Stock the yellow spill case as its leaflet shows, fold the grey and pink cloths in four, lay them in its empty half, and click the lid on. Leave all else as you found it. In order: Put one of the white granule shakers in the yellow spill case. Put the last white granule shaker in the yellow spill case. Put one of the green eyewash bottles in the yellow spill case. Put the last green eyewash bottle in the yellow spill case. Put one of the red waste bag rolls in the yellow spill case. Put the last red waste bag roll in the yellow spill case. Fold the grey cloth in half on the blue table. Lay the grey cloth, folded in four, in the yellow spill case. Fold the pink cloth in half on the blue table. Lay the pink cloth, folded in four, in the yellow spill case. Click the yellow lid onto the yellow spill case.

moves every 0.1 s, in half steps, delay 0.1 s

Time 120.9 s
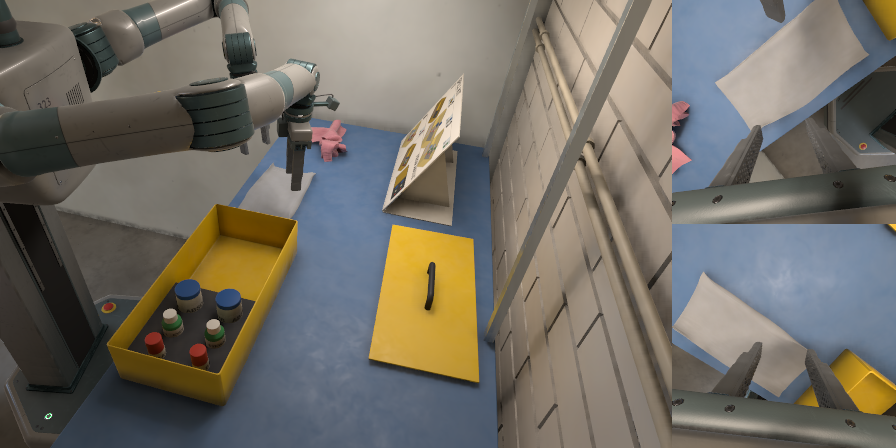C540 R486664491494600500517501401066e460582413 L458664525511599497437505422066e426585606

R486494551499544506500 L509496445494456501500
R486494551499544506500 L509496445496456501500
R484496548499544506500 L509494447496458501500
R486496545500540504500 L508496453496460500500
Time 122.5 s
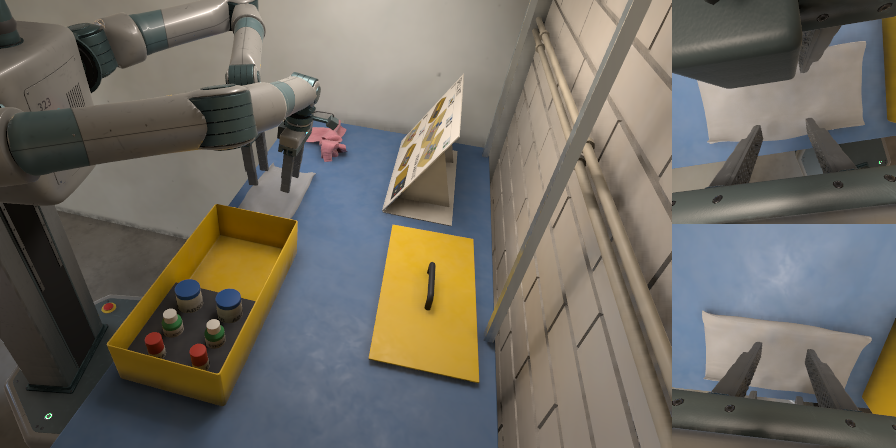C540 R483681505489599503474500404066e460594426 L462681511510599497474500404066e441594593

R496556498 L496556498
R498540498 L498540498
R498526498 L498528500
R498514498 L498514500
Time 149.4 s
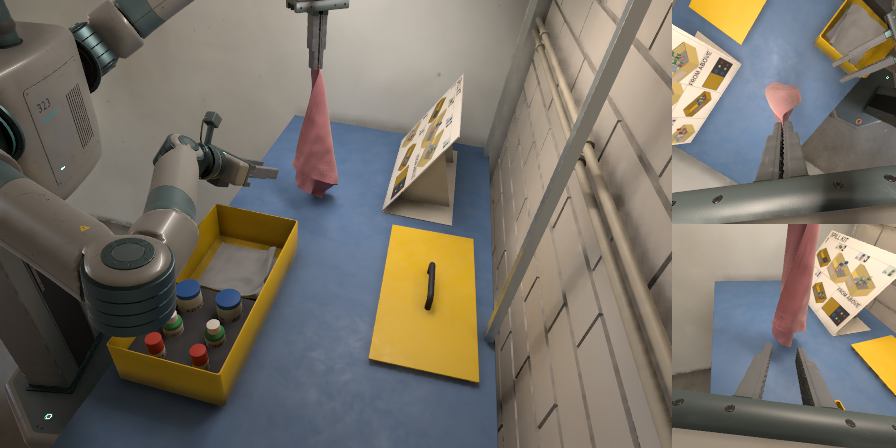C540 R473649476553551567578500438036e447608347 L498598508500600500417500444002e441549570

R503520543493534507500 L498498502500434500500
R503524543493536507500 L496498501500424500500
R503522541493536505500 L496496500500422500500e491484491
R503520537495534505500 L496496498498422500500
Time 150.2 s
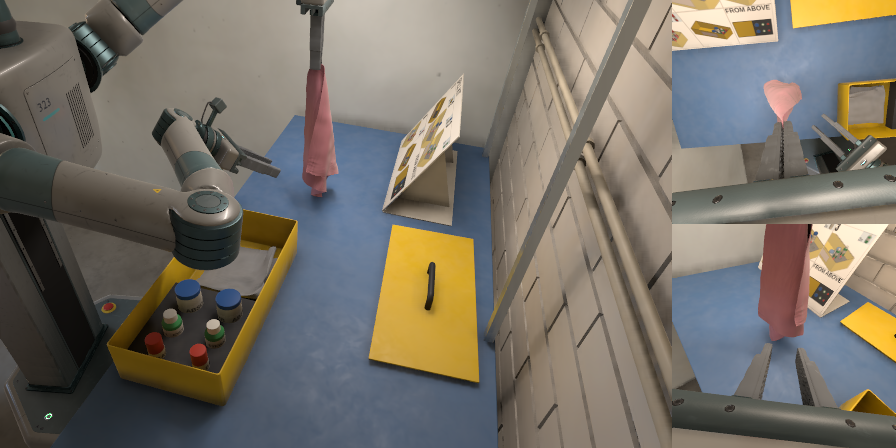C540 R474655488569558543553500415036e460614381 L498599509500600500494500400002e438543568

L496496498500420500500
L496498498500422500500e491482489
L498498500500422500500
L496498498500422500500
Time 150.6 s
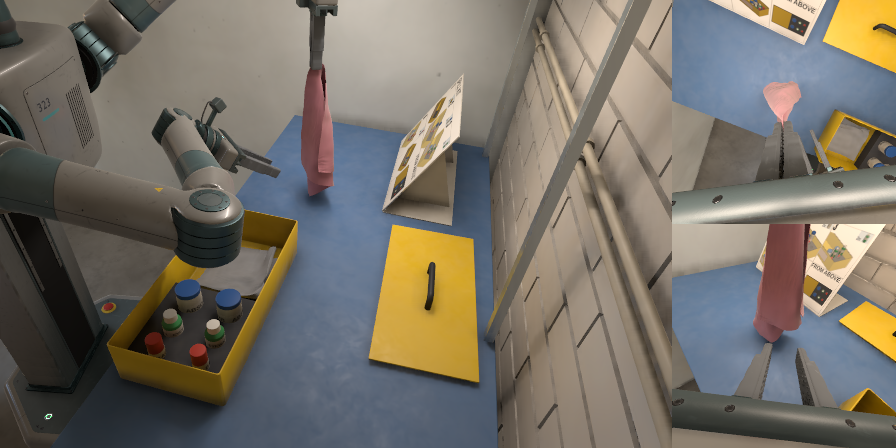C540 R474655488569558543552500415036e460614382 L498598509500600500541500409002e436540567

L496498498500420500500
L496496498500420500500e492480485
L498498500500420498500
L498496498500420498500
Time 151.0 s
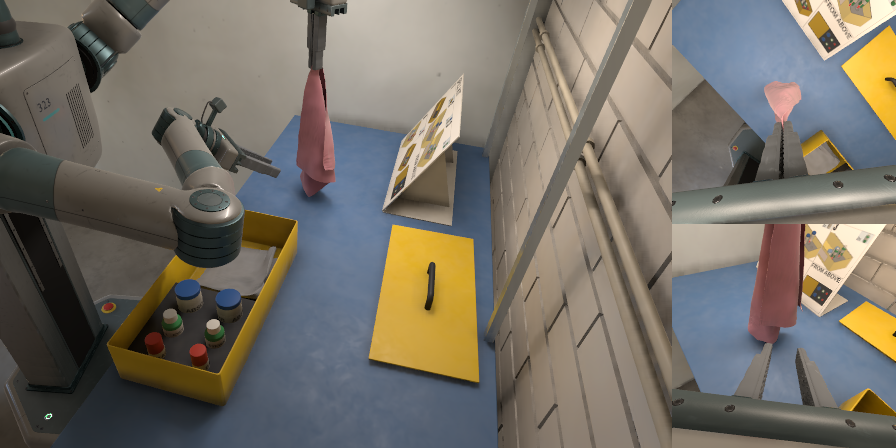C540 R474655488569558543552500415036e460614382 L498598509500600500579500438002e434536566

L496498498500422500500
L498498498500422500500e505500493
L498498500500420500500
L498498500500420500500
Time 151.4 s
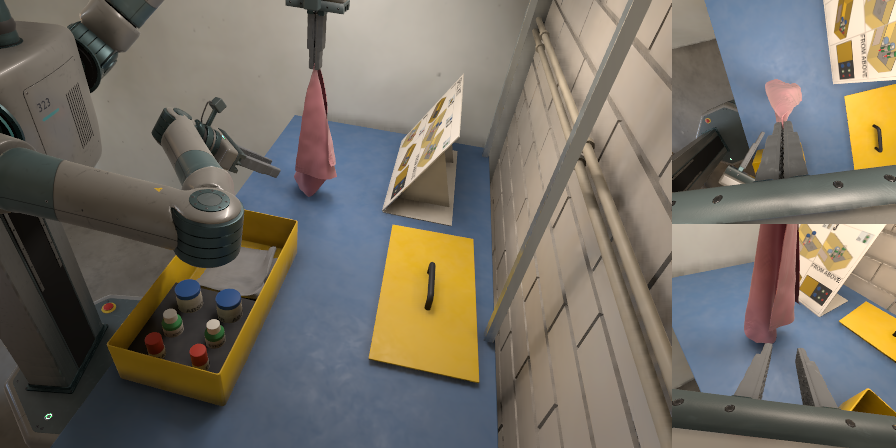C540 R474655488569558543552500415036e460614382 L498598509500600500598500481002e433535565

L496498500500422500500
L496496498500434500500
L498498498500450498500
L498498498500470498500
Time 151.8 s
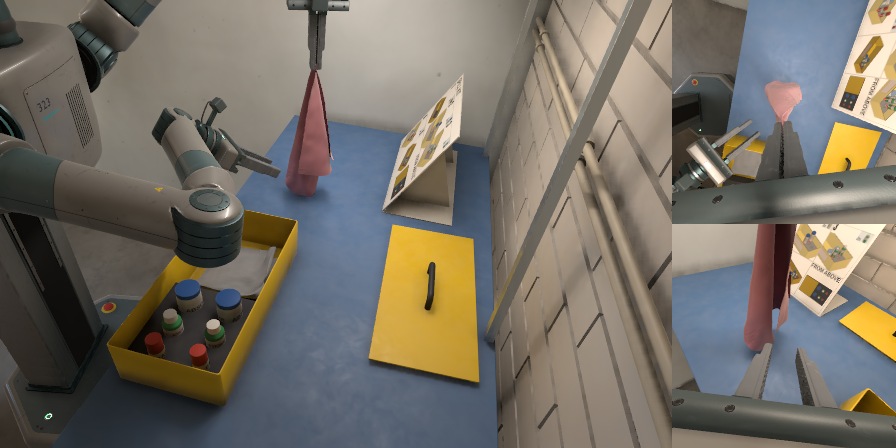C540 R474655488569558543552500415036e460614382 L498598509500600500597500523002e431532563

L498498498500486500500
hold
hold
L496498500
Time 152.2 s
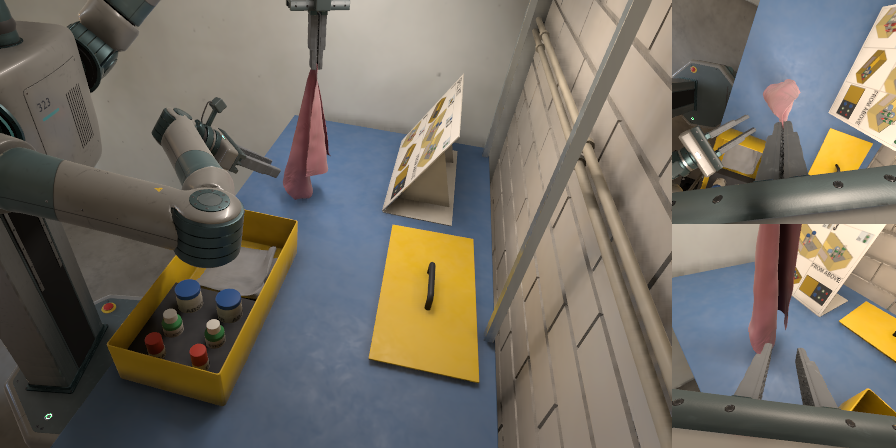C540 R474655488569558543552500415036e460614382 L498599509500600500596500529002e431532563

hold
hold
hold
hold
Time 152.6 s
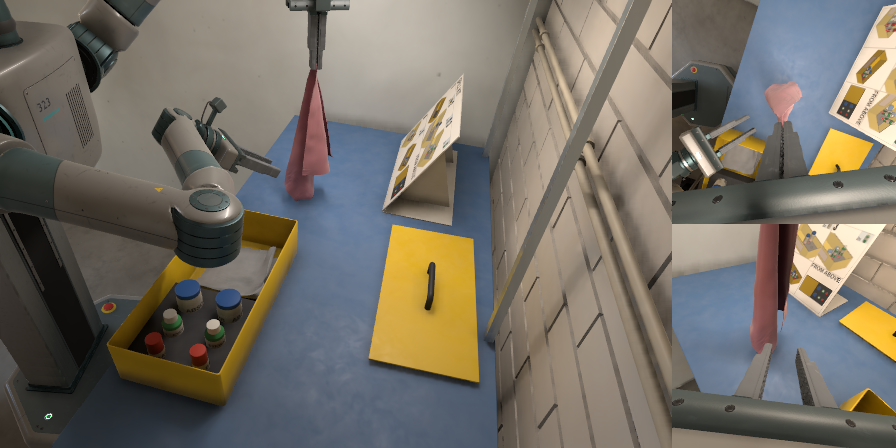C540 R474655488569558543552500415036e460614382 L497598509500600500596500529002e431532563

hold
hold
hold
hold
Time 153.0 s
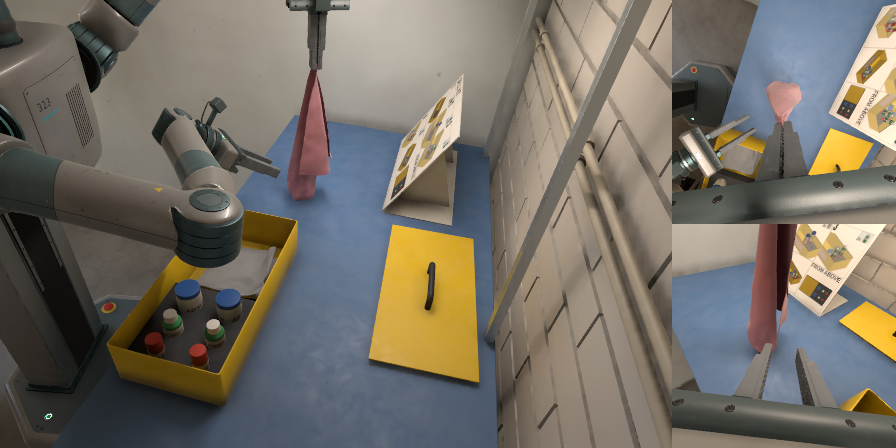C540 R474655488569558543552500415036e460614382 L498598509500600500596500528002e431532563

hold
hold
hold
hold
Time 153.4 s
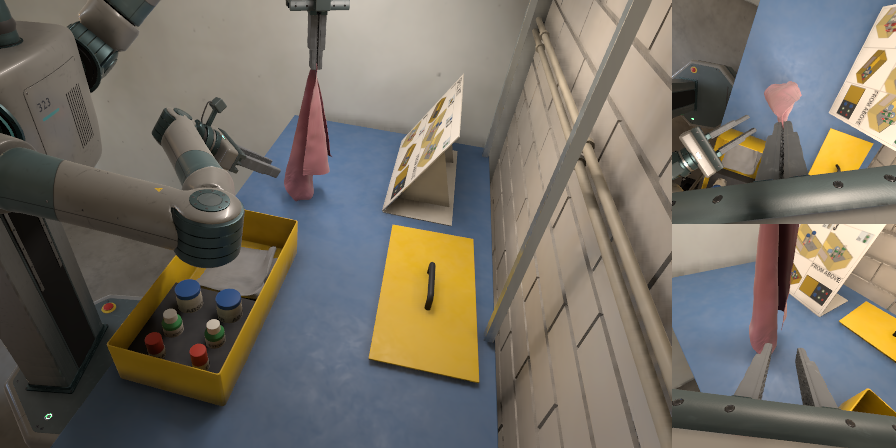C540 R474655488569558543552500415036e460614382 L498599509500600500596500528002e431532563

hold
hold
hold
hold
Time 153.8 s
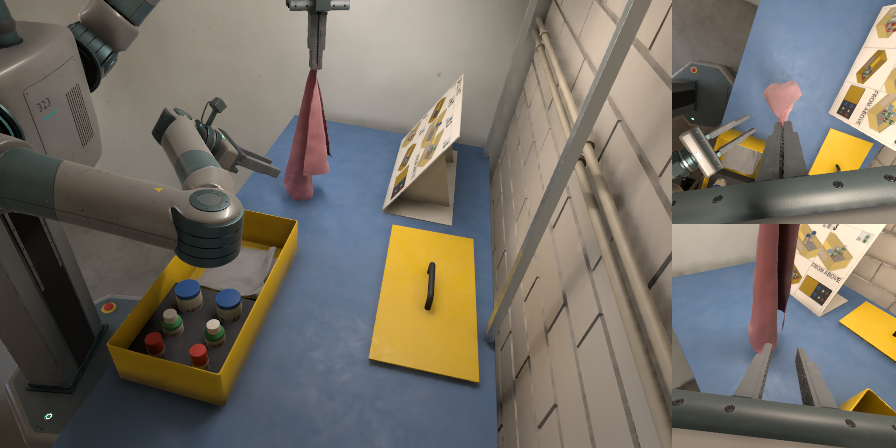C540 R474655488569558543552500415036e460614382 L498599509500600500596500528002e431532563

hold
hold
hold
hold
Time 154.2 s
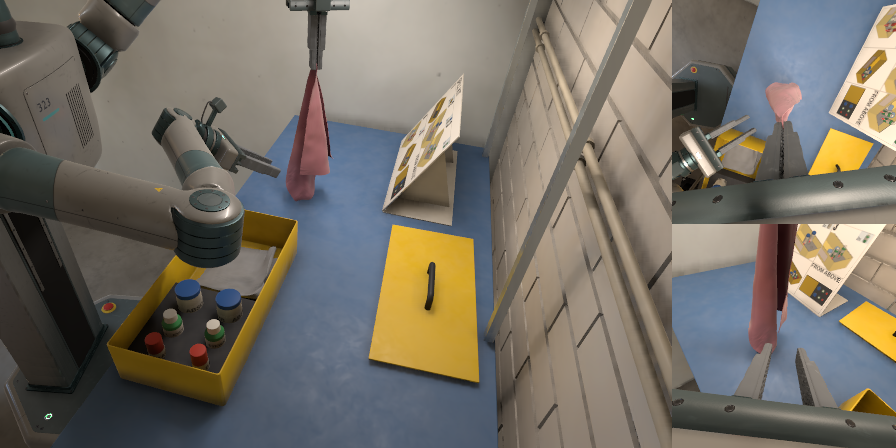C540 R474655488569558543552500415036e460614382 L498599509500600500596500528002e431532563

hold
R513502510500500500492e502492502
R531506522
R548510534
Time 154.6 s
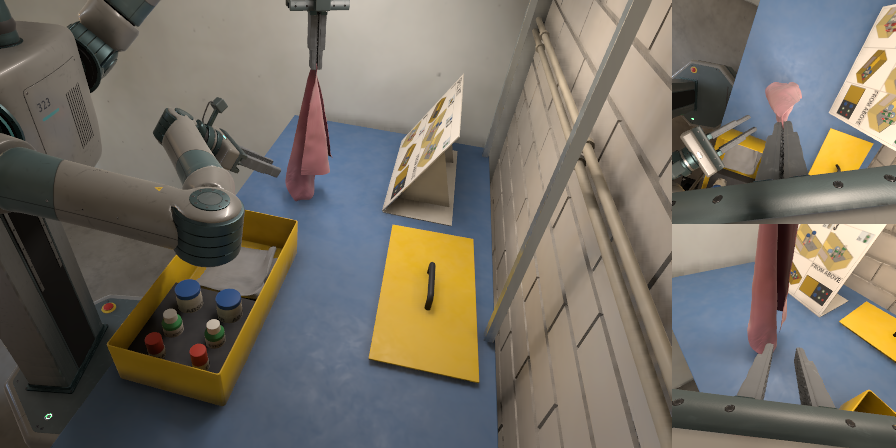C540 R477656490569558543552500415028e460613382 L497598509500600500596500528002e431532563

R556514539
R556514537
R552514533
R547514530e502506516
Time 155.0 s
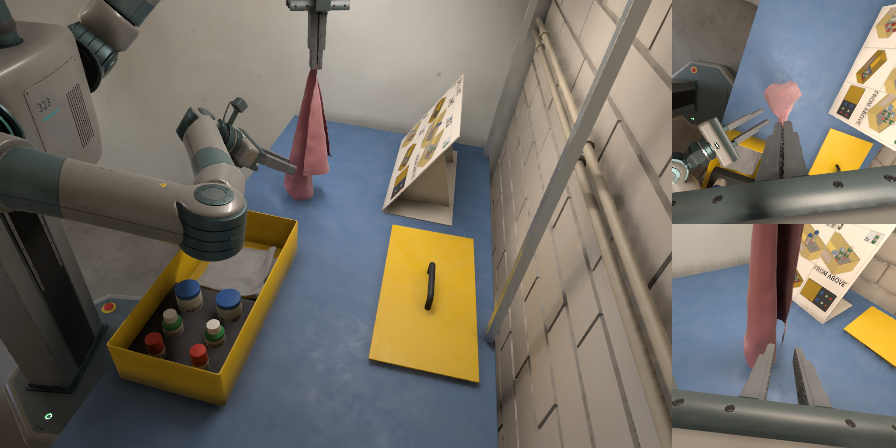C540 R487659497569558542552500415028e461615386 L498599509500600500596500528002e431532563

R545516528e502506518
R541516525
R536514521
R523508513
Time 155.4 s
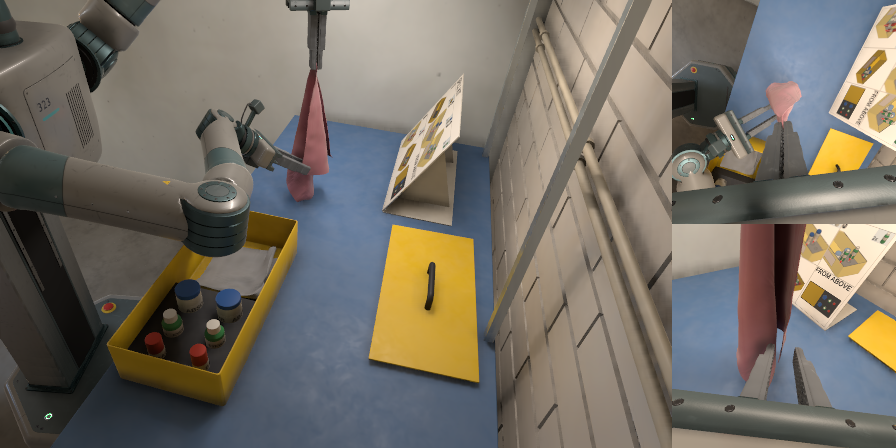C540 R494662501569558542552500415028e461616390 L498599509500600500596500528002e431532563

hold
hold
hold
hold
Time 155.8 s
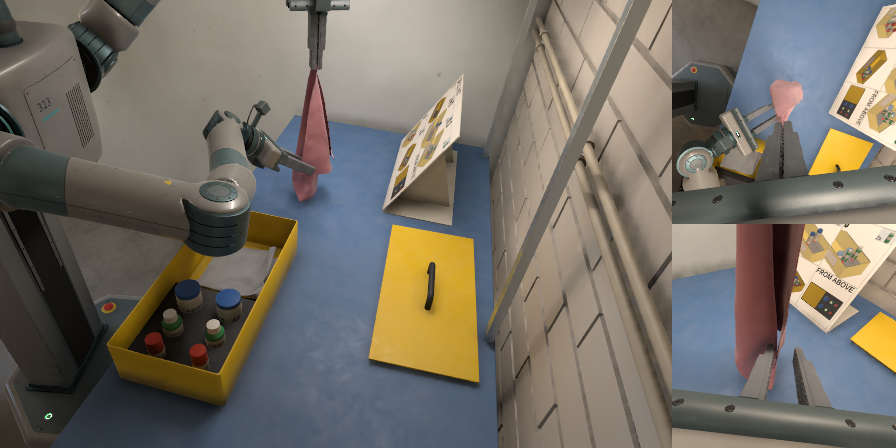C540 R496662502569558543552500415028e461617390 L497599509500600500596500528002e431532563

hold
hold
hold
hold
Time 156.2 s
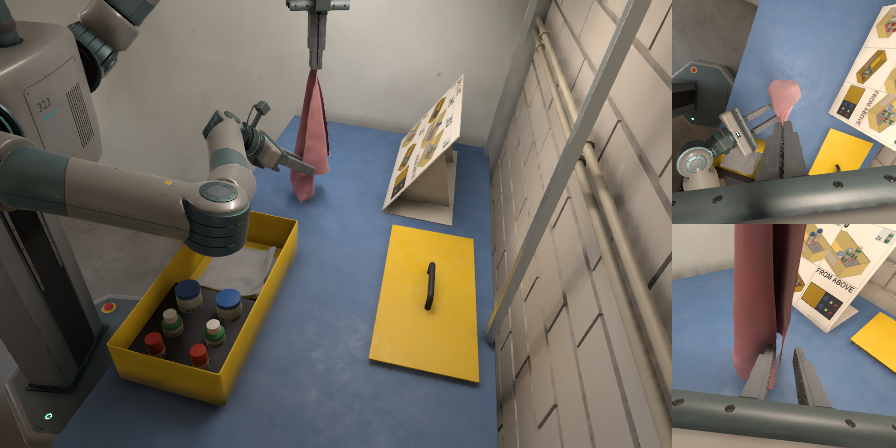C540 R496662502569558543552500415028e461617390 L498599509500600500596500528002e431532563

hold
hold
hold
hold
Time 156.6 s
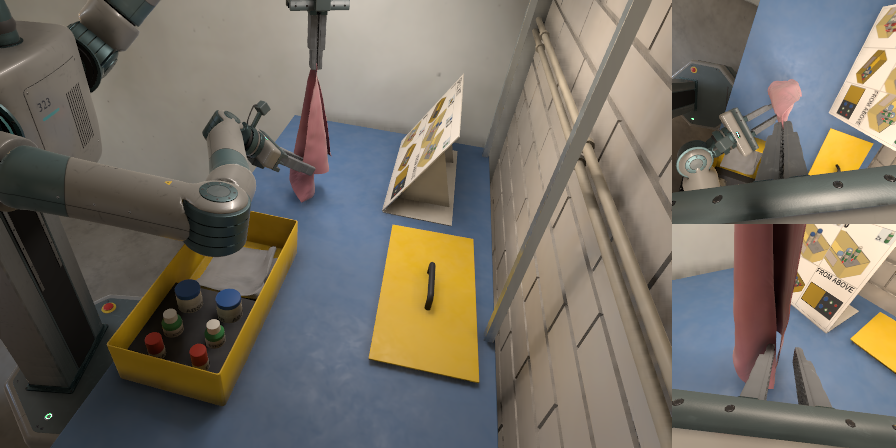C540 R496662502569558543552500415028e461617390 L498599509500600500596500528002e431532563

hold
hold
hold
hold
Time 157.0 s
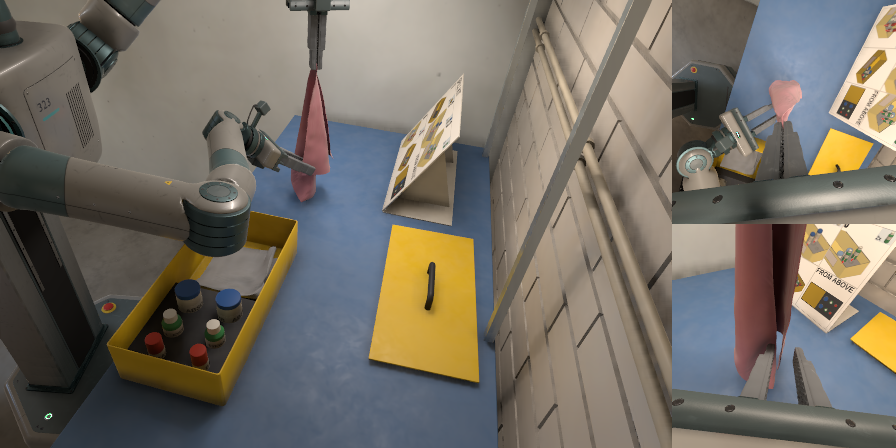C540 R496662502569558543552500415028e461617390 L498599509500600500596500528002e431532563

hold
hold
hold
hold
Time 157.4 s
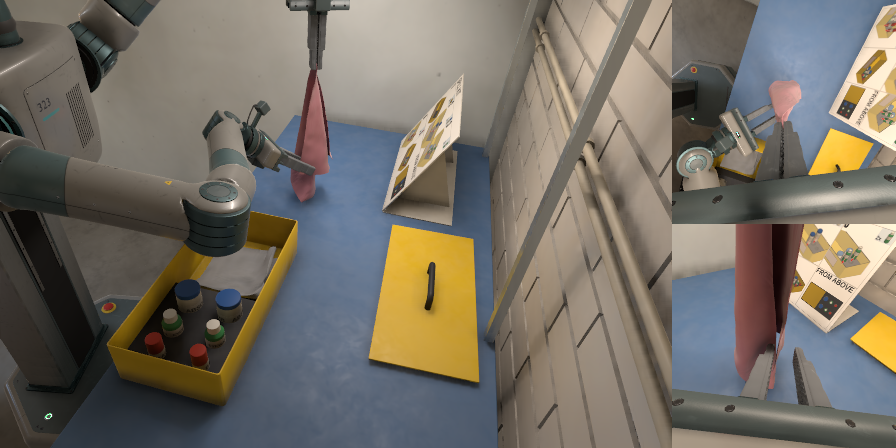C540 R496662502569558543552500415028e461617390 L498599509500600500596500528002e431532563

hold
hold
hold
hold
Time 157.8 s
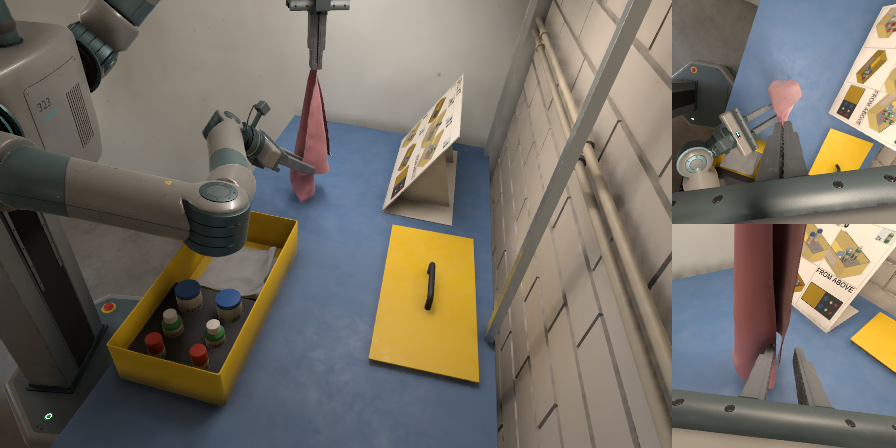C540 R496662502569558543552500415028e461617390 L498599509500600500596500528002e431532563

hold
hold
R502500500
R506504503500500500472
R507506505
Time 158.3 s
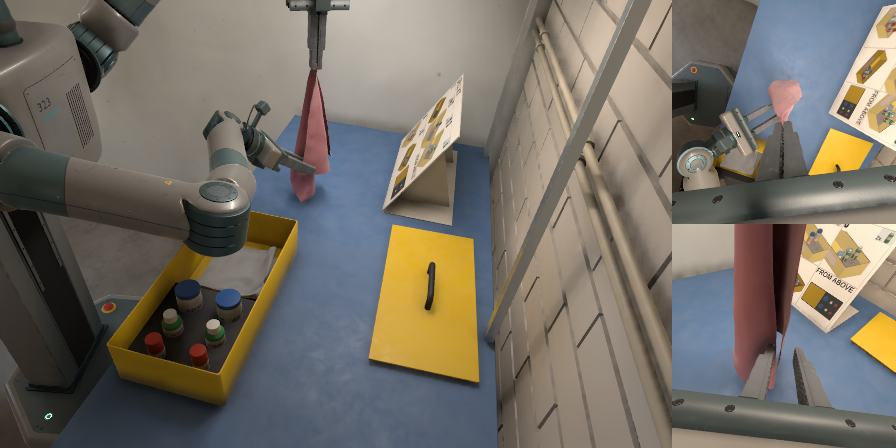C540 R496663503569558543552500415027e461617390 L497598509500600500596500528002e431532563

R507504507
hold
hold
hold
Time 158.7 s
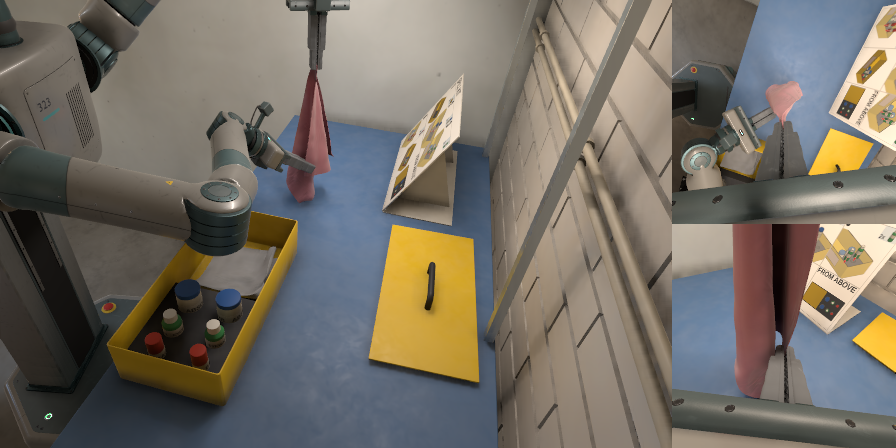C540 R498663504569558543552500415002e461617391 L498599509500600500596500528002e431532563

hold
hold
hold
hold
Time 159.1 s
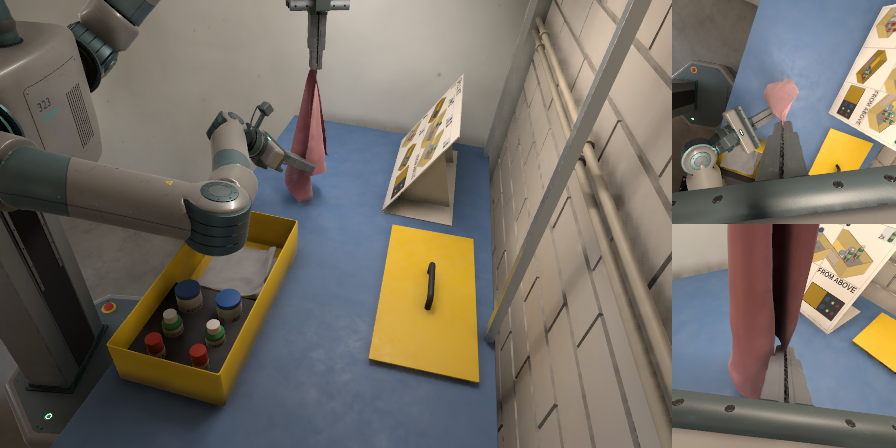C540 R498663504569558543552500415002e461617391 L498599509500600500596500528002e431532563

hold
hold
hold
hold
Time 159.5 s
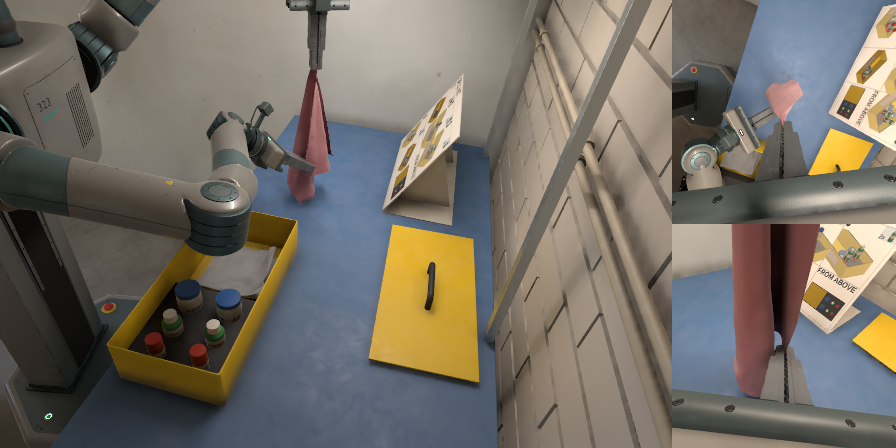C540 R498663504569558543552500415002e461617391 L498599509500600500596500528002e431532563

hold
hold
hold
hold
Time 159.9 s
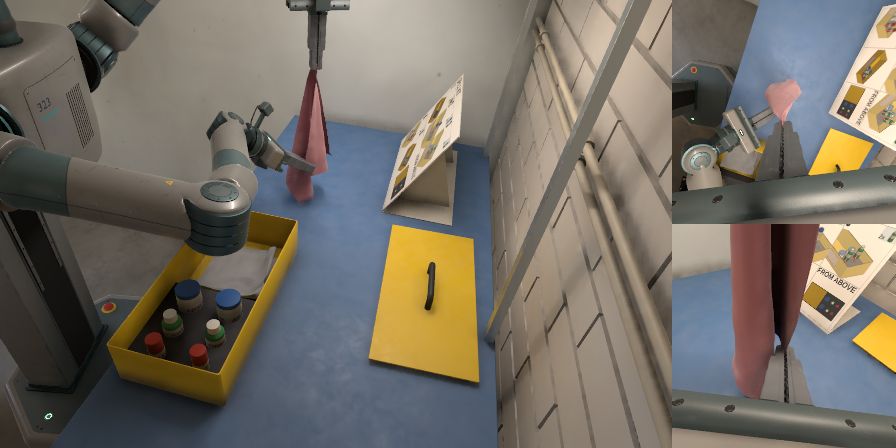C540 R498663504569558543552500415002e461617391 L498599509500600500596500528002e431532563

hold
hold
hold
hold
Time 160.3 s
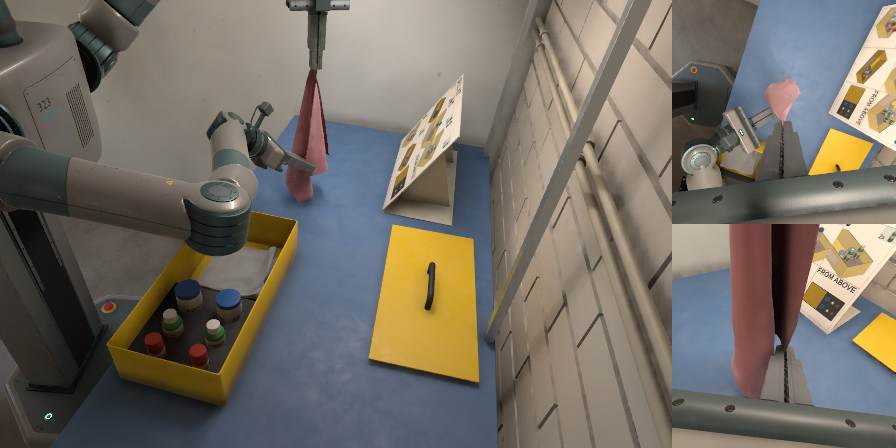C540 R498663504569558543552500415002e461617391 L498599509500600500596500528002e431532563

hold
hold
R487486490491498505500 L493496507496504500500
R478474483481494510500 L488494519492508501500e493508525
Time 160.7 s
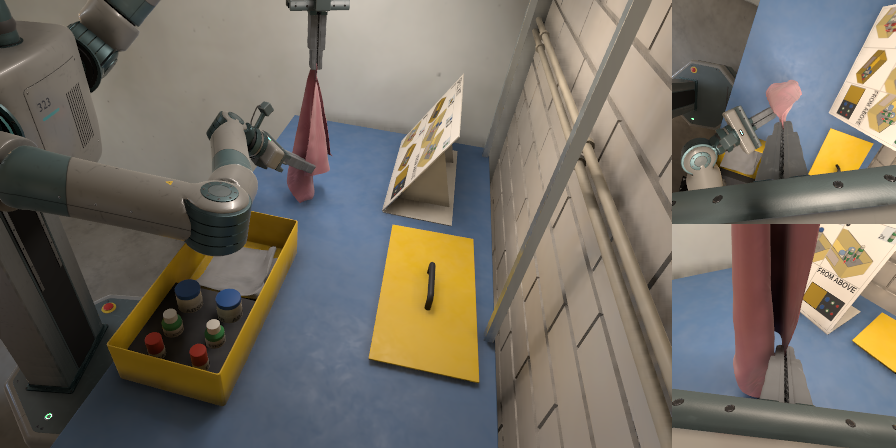C540 R497663503569559542553499415002e461617391 L497599509500600499596500528002e431532564

R469460476470492514500 L482492530488512502500
R463456473466490516500e507402511 L480492534486514502500e495510528
R461454471466488518500e503400510 L479492536486514502500e495536556
R460452469466488518500 L482494534486514502500e500548563
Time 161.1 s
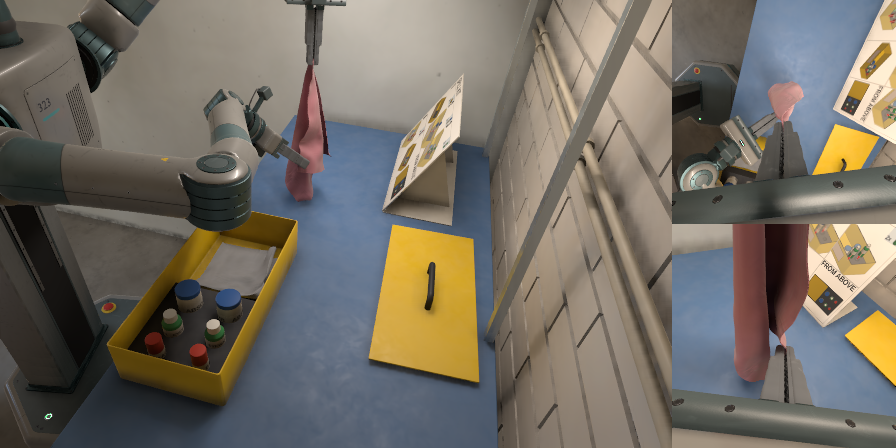C540 R492656499561572534558488419002e462601393 L495598515498600491598503520002e427534572

R460450465465486520500 L481494538486514502500e500552566
R460448465465486520500 L481498540484516502500e493542558
R460446463465484522500 L479498540484516502500
R458442463467484522500 L479500540484516502500
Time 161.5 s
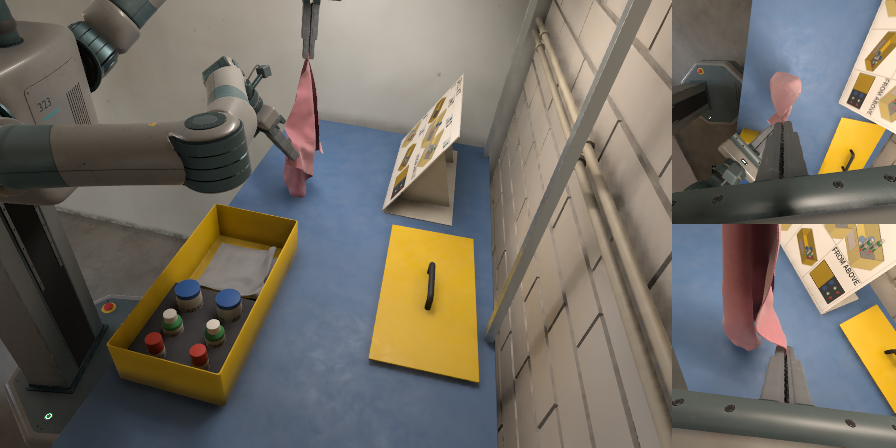C540 R485648493550584522566480428002e461585394 L492597522496598482599506511002e425542584

R460442463467484522500 L481502540486516502500
R462440465469484522500 L483506538486516502500
R466442467469484522500 L486510534486514500500
R468442470471484525500 L486514531484514500500
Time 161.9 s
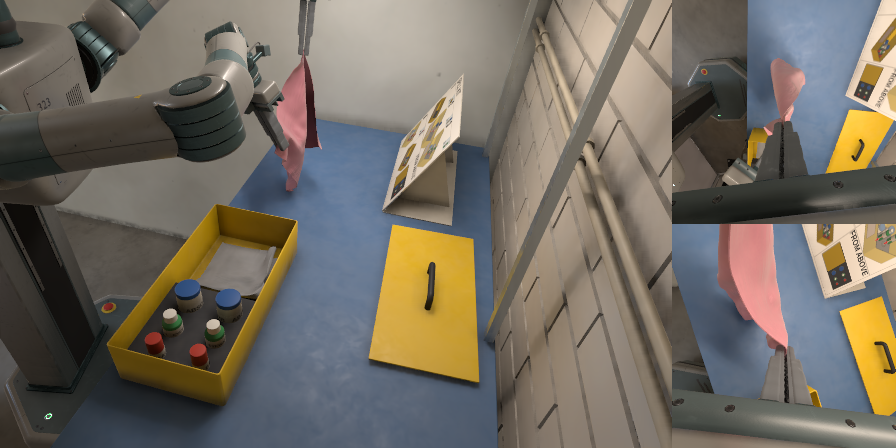C540 R479638487537593509576476439002e459574396 L489598529493596474600507501002e422548592

R469442472471482525500 L484518528484514500500
R471440474472482527500 L487522527484514500500
R475440475472480527500 L489526525484514498500
R477442477474480529500 L491530523484516498500
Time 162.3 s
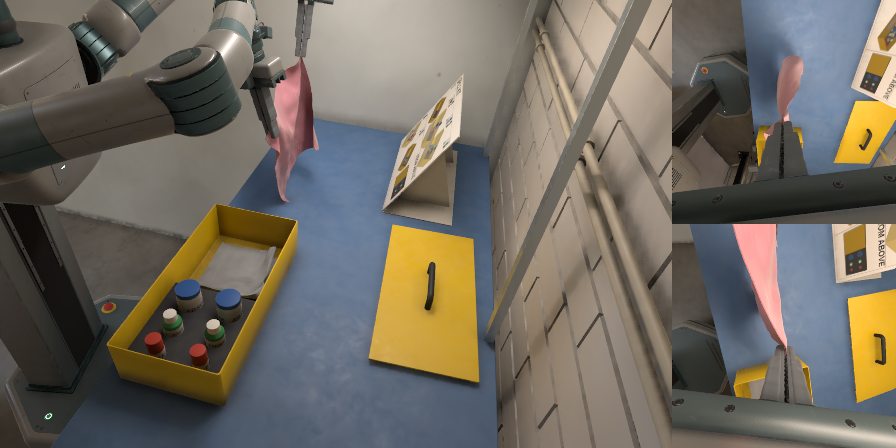C540 R474628483521598496585479452002e457567401 L487602534491593465599506492002e420556599

R481448477474480527500e487464539 L493530521484516498500
R484454480476482527500e481454540 L498528518484514498500
R486458480478482528500e479450542 L500528516484512498500
R490460481480484528500e478456544 L500530514484512498500
